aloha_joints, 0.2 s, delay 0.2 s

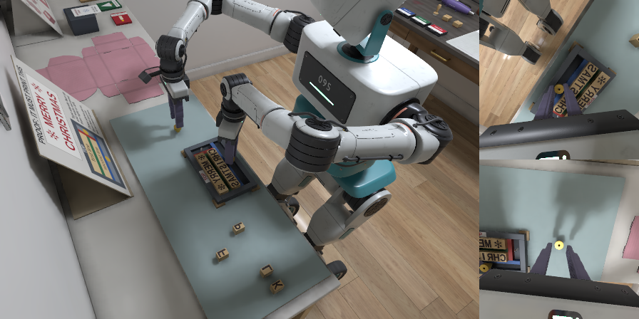R joints 101 59 -102 106 -85 86 -133, 445 -296 864, 0 0 -100, -2 -100 0, 38. L joints 104 -4 -104 93 -76 76 50, 353 -88 853, 0 1 -100, 69 72 1, 24. Torso joints 288. Base. Camera 692 503 1626, -35 -56 -75, -88 47 7
[1.821, -0.065, -1.808, 1.626, -1.330, 1.319, 0.864, 0.18, 1.760, 1.035, -1.775, 1.850, -1.491, 1.504, -2.318, 0.29, 0.288, 0.000, 0.000, 0.000]

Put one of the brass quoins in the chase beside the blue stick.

[1.772, -0.050, -1.763, 1.632, -1.384, 1.359, -0.004, 0.15, 1.759, 1.036, -1.776, 1.850, -1.491, 1.503, -2.319, 0.29, 0.288, 0.000, 0.000, 0.000]
